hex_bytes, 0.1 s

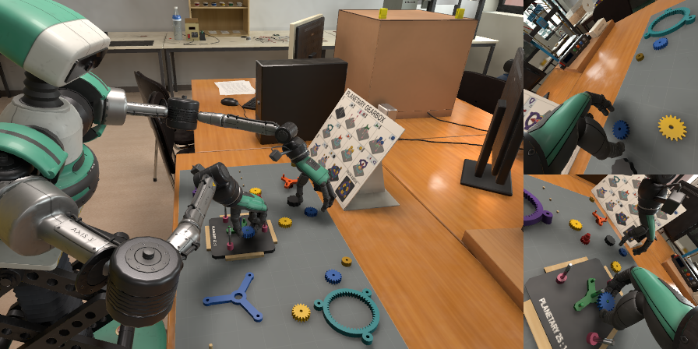R -26 593 767, 3 100 -2, 78 -1 62, 28, tips 15 22 124, 24 66 125, 7 65 126, -10 43 56, -22 42 51. L 161 595 899, 0 100 0, -87 0 50, 60, tips 15 -9 124, 24 -85 125, 6 -85 126, -10 -41 66, -22 -39 60. Base. Camera 1377, 1 49 87, 100 -2 0

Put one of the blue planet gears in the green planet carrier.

800800800800800800DA98007C080D80081A80D80082680D8008008008008008008008008008008008005E3800800800800800800800800800800800800800800800800800800
